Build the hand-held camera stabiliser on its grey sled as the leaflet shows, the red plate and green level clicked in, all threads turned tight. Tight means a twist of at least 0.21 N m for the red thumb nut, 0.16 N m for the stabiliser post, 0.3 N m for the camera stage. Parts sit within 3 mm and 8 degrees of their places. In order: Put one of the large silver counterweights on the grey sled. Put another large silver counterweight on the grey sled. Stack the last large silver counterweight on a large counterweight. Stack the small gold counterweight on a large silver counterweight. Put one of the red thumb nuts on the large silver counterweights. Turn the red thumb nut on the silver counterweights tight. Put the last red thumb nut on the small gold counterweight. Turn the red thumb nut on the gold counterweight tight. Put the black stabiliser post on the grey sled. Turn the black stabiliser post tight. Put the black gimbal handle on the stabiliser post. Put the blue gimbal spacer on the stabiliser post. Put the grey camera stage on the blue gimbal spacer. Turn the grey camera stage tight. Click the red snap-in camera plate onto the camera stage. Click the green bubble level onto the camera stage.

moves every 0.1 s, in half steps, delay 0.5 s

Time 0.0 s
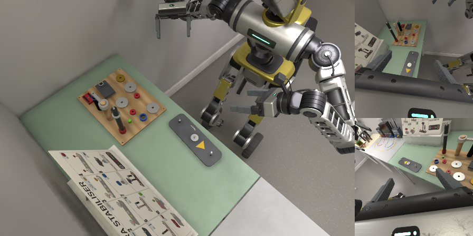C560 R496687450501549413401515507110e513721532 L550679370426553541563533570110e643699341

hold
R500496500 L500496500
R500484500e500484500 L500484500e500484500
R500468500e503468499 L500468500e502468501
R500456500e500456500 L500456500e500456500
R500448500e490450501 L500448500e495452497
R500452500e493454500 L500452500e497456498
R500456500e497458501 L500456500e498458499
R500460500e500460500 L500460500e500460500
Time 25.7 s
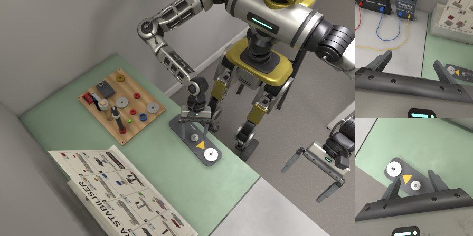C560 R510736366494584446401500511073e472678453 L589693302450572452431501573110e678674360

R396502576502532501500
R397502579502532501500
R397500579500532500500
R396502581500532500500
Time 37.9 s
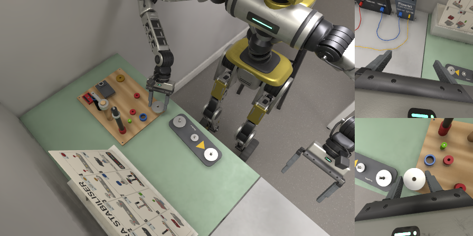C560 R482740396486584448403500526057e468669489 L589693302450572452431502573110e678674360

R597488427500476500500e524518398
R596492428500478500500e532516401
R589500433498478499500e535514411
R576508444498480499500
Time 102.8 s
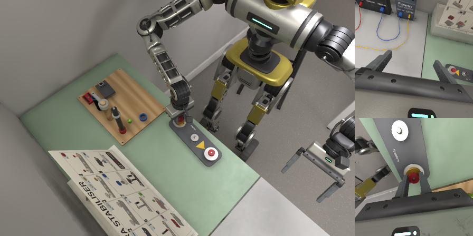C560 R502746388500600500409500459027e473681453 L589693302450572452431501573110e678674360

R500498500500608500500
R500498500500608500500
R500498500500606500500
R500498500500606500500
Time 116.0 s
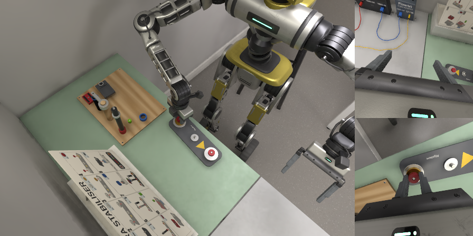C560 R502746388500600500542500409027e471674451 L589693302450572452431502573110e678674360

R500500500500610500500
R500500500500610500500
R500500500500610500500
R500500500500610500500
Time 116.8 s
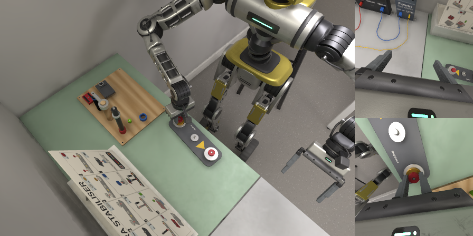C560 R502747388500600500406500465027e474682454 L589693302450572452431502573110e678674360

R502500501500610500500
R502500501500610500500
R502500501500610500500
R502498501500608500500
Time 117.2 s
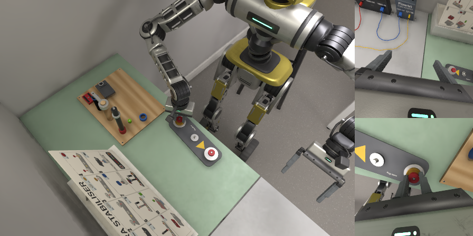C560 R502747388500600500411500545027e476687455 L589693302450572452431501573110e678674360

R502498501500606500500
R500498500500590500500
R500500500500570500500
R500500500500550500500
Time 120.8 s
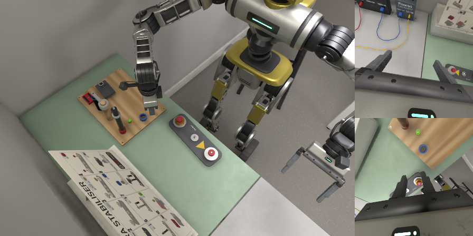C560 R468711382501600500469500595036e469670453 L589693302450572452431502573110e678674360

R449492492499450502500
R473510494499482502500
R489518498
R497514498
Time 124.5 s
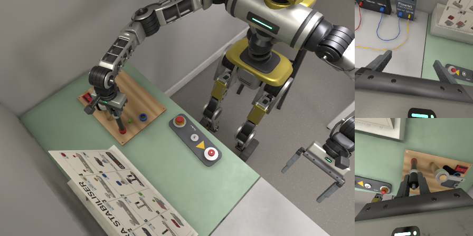C560 R440714378500600500407500537022e471663443 L589693302450572452431502573110e678674360

R503452499500496500500
R511448497500480500500
R524460495500460500500
R537470491500436500500
R551476488500418500500
R568484486500412500500
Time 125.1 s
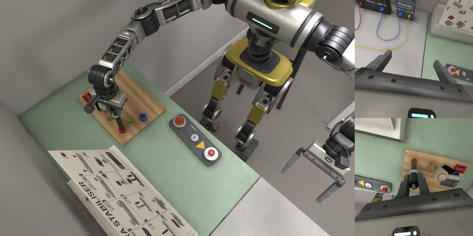C560 R441709378500600500407500536021e471660443 L589693302450572452431502573110e678674360

R578490485500412500500
R575496485500410500500
R569498484501410498500
R566500485501412498500
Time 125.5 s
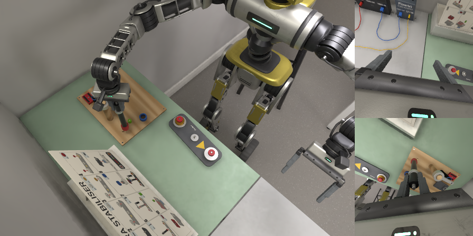C560 R448702376500600500400500492021e470658444 L589693302450572452431502573110e678674360

R566498485500412500500
R564498486500410500500
R564498486500410500500
R566498485501412498500
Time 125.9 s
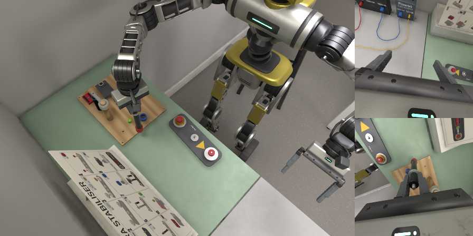C560 R464701373500600500427500431021e470658444 L589693302450572452431502573110e678674360

R565498487501412498500
R565498487500410500500
R565498487500410500500e516502472
R572498484500412500500e520504470
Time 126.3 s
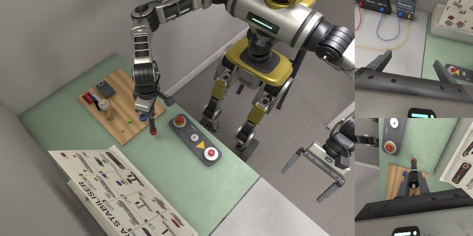C560 R478701369500600500486500401021e472658440 L589693302450572452431502573110e678674360

R574500483500412500500
R574502483500410500500
R571508485500412500500
R563514487500414500500
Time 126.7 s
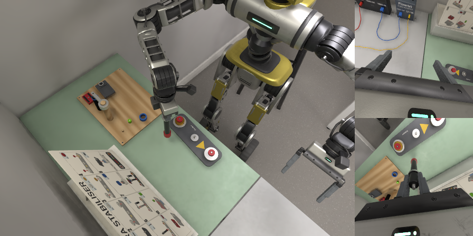C560 R493701366500600500551500414021e474658435 L589693302450572452431502573110e678674360

R550518489501422498500
R533518494501452498500
R522516499
R512514500
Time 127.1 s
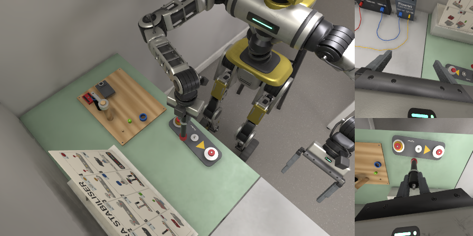C560 R509701363500600500593500464021e480658428 L589693302450572452431502573110e678674360

R507510500
R504506498
hold
R500500500
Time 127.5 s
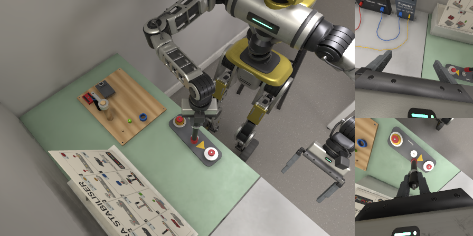C560 R517705361500600500600500501021e483659424 L589693302450572452431502573110e678674360

hold
hold
hold
hold
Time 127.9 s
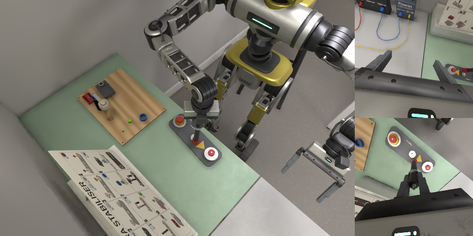C560 R518707361500600500600500500021e483660424 L589693302450572452431502573110e678674360

hold
R500502516
R498504531
R497504533
R499502525
R500502516
R499502509
hold
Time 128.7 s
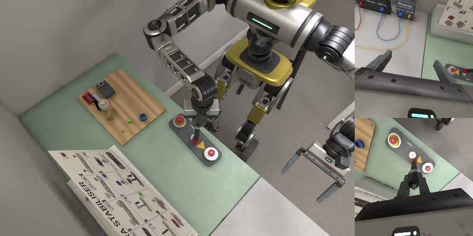C560 R518707364500600500600500500021e481661426 L589693302450572452431501573110e678674360

R501500503
R501506503
R500512500
hold
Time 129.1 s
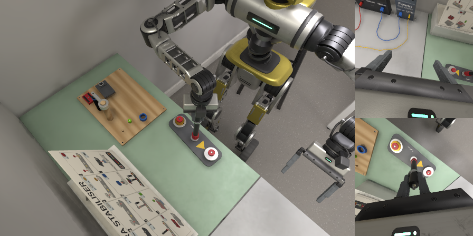C560 R517708368500600500600500500021e479661429 L589693302450572452431501573110e678674360

R500504500
hold
hold
R500504500
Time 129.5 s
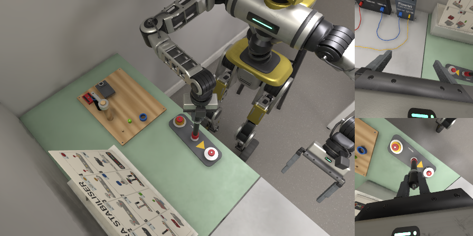C560 R517709369500600500600500500021e479662429 L589693302450572452431502573110e678674360

R500508500
hold
hold
hold
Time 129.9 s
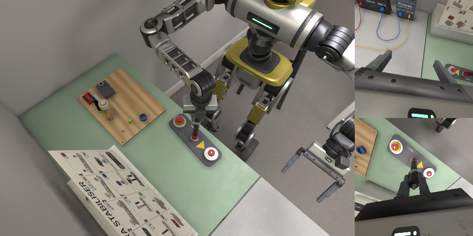C560 R517710369500600500600500500021e479662429 L589693302450572452431502573110e678674360

R500502500500546500500
R500502500500592500500
R497502501500610500500e503520502
R497502501500612500500
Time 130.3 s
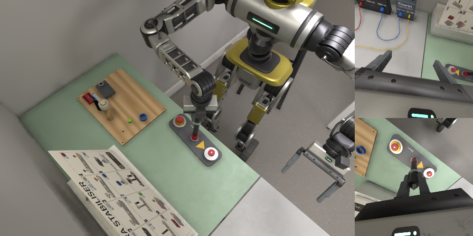C560 R517711369500600500600500500021e479663429 L589693302450572452431502573110e678674360

R499502502500612500500
R499502502500612500500
R499502502500612500500
R499502502500612500500e498500503
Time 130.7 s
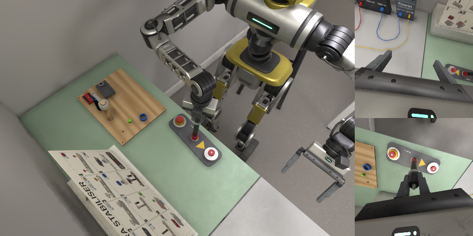C560 R518711369500600500586500449021e480665429 L589693302450572452431501573110e678674360

R498502503500612500500
R498502503500610500500
R501502503500610500500
R501502503500612500500e497494501
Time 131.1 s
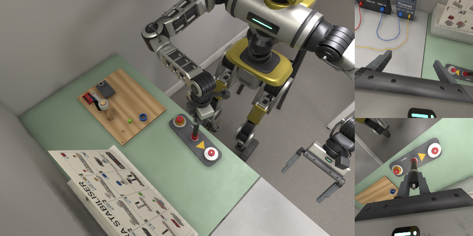C560 R518711369500600500520500402021e480667429 L589693302450572452431501573110e678674360

R501502503500612500500
R501502503500612500500
R501502503500610500500
R501500503500610500500e498492499
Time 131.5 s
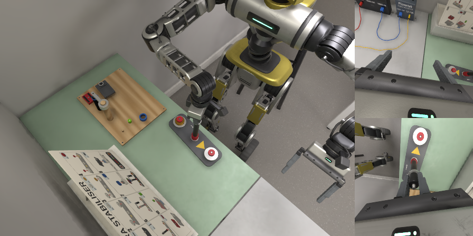C560 R518711369500600500442500419021e481668430 L589693302450572452431501573110e678674360

R501500503500612500500e497486498
R502500501500612500500
R502500501500612500500
R502500501500610500500e501498498
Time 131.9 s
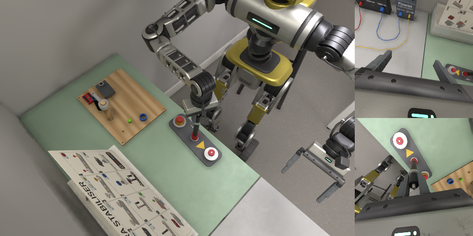C560 R518711369500600500401500489021e481669430 L589693302450572452431501573110e678674360

R502500501500610500500e498492499
R502500501500612500500
R503500499500612500500
R501500498500604500500
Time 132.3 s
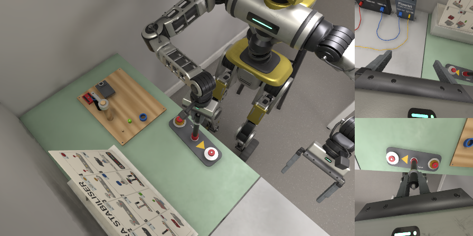C560 R518711369500600500425500566021e481668430 L589693302450572452431502573110e678674360

R501500498500572500500
R501500498500538500500
R501500498500514500500
hold
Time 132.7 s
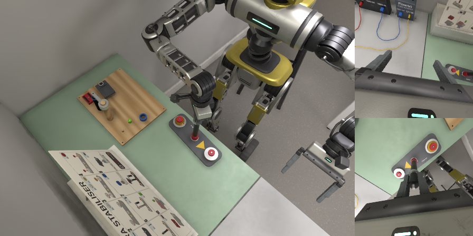C560 R518711369500600500498500600021e481668430 L589693302450572452431502573110e678674360

hold
R503500499500500500512
hold
hold
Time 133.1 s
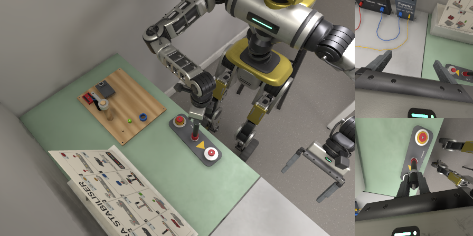C560 R518711369500600500534500594021e481670429 L589693302450572452431502573110e678674360

hold
R497500501500474500500
R497500501500430500500
R500500500500400500500
R500500500500390500500
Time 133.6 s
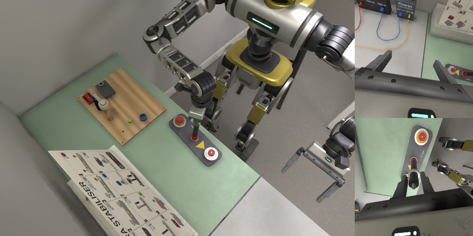C560 R518711368500600500534500594033e481670429 L589693302450572452431501573110e678674360

R500500500500388500500
R500500500500390500500
R500500500500390500500
R500500500500388500500
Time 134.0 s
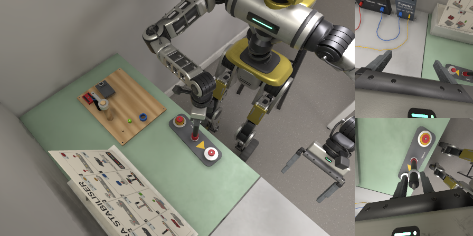C560 R518711369500600500501500600033e481668429 L589693302450572452431502573110e678674360

R498500499500388500500
R500500500500388500500
R500500500500390500500
R500500500500390500500
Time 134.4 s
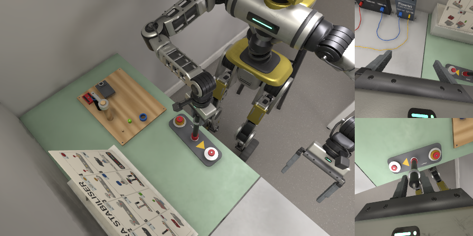C560 R518711369500600500427500568033e480665429 L589693302450572452431502573110e678674360

R500500500500388500500
R500500500500388500500
R500500500500388500500
R500498500500390500500
